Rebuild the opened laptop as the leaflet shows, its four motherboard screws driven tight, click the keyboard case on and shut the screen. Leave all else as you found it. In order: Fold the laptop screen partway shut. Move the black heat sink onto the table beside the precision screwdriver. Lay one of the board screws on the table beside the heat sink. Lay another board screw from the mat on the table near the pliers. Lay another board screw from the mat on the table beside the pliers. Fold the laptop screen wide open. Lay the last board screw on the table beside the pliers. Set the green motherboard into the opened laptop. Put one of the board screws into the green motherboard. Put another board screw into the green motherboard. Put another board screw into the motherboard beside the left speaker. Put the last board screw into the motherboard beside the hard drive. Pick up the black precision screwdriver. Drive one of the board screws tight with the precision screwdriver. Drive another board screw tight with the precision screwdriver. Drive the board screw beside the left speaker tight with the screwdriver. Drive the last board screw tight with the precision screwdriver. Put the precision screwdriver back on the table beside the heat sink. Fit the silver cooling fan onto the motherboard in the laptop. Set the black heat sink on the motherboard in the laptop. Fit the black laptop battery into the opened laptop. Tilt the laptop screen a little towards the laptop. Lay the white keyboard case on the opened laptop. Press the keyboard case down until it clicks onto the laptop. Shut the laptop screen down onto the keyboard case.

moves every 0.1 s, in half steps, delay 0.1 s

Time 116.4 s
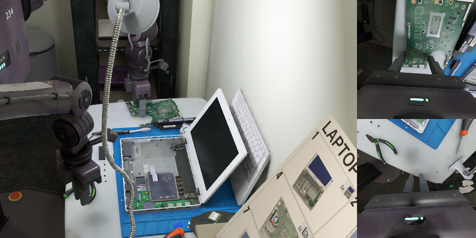C537 R445707441500600500567500426014e411604386 L471733572500600500533500406066e431628621

L500504502
hold
L500504502500500500493
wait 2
L500496502
L500488502
L502474500
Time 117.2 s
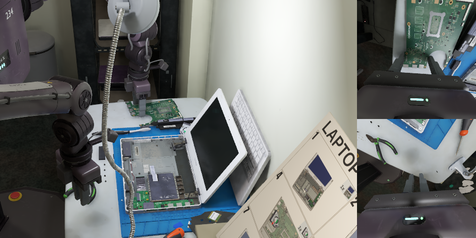C537 R445707441500600500567500426014e411604386 L471732572500600500533501406064e430628622

L502464498
L502458496500506498500
L504458492500512500500
L506468484500518500500
L508480478500524500500e520488490
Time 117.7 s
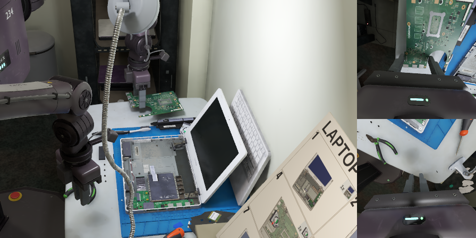C537 R445707441500600500567500426014e411604386 L471722570500600500529500404064e428626623

L513490472500530500500e526488487
L515496468500532500500e530492479
L513500468500534500500e530494481
L513500468498536498500e528494479
L513502468498534498500
